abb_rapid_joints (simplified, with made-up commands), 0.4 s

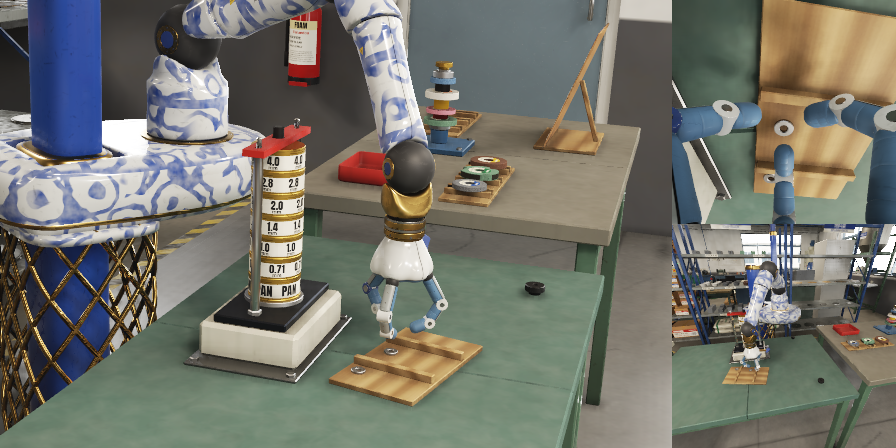R joints 70 62 -15 89 25 33 -10, 139 -497 774, 0 1 -100, 2 -100 -1, 39, tips 0 -28 133, 23 13 133, -24 14 133. Torso joints 591. Base. Camera -873 -1679 1384, 58 77 -28, 81 -59 4
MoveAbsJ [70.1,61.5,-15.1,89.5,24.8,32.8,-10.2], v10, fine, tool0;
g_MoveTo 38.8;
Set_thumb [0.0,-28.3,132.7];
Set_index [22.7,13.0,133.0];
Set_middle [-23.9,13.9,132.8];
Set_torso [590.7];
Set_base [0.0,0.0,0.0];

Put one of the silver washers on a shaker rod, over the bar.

MoveAbsJ [72.4,62.6,-15.2,87.2,24.3,33.8,-11.6], v60, fine, tool0;
g_MoveTo 26.4;
Set_thumb [0.0,-23.2,132.9];
Set_index [17.3,10.3,132.9];
Set_middle [-17.8,10.1,132.7];
